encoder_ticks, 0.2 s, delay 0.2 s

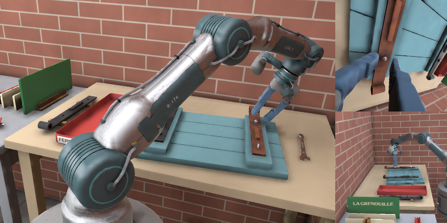R joints 38 48 58 21 91 -43, 581 -318 85, -2 46 -89, -3 89 46, 30. Torso joints 29. Base. Camera -460 -280 518, 88 23 -41, 27 -96 4
2478,2595,2712,2281,3088,1563,30,29,0,0,2048

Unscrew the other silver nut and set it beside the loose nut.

2477,2598,2720,2282,3079,1560,17,29,0,0,2048
